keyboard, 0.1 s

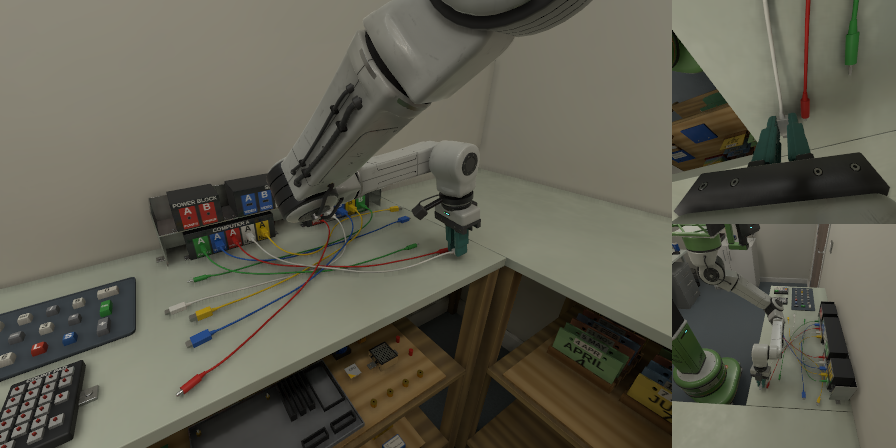R 282 389 635, 19 98 8, -38 0 93, 15. Base. Camera 419, -1 45 89, 100 3 0

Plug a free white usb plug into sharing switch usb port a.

> a15 r7 w4 q4 x14
